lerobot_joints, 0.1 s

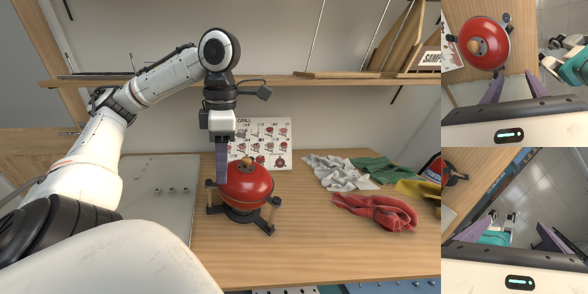R joints 153 36 -112 100 -39 100 -120, 336 -161 1258, 0 0 -100, 0 -100 0, 128. L joints 120 69 -85 122 117 -112 20, 325 302 1144, 2 1 -100, -62 -79 -2, 60. Torso joints 393. Base. Head 50 30. Camera 128 69 1388, 56 66 -50, 77 -64 0
{"right_j1.pos": 152.7, "right_j2.pos": 35.7, "right_j3.pos": -111.5, "right_j4.pos": 100.3, "right_j5.pos": -38.8, "right_j6.pos": 100.3, "right_j7.pos": -120.5, "right_grip.pos": 100, "left_j1.pos": 120.4, "left_j2.pos": 69.2, "left_j3.pos": -85.4, "left_j4.pos": 121.5, "left_j5.pos": 116.7, "left_j6.pos": -111.5, "left_j7.pos": 19.7, "left_grip.pos": 47, "t1.pos": 393.3, "forward.pos": 0.0, "left.pos": 0.0, "turn_left.pos": 0.0, "pan.pos": 50.0, "tilt.pos": 29.9}

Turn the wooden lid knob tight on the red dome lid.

{"right_j1.pos": 152.7, "right_j2.pos": 35.7, "right_j3.pos": -111.6, "right_j4.pos": 100.4, "right_j5.pos": -38.9, "right_j6.pos": 100.3, "right_j7.pos": -120.5, "right_grip.pos": 100, "left_j1.pos": 120.4, "left_j2.pos": 69.3, "left_j3.pos": -85.3, "left_j4.pos": 121.7, "left_j5.pos": 117.4, "left_j6.pos": -111.7, "left_j7.pos": 21.0, "left_grip.pos": 47, "t1.pos": 393.3, "forward.pos": -0.1, "left.pos": 0.0, "turn_left.pos": 0.0, "pan.pos": 50.0, "tilt.pos": 29.9}
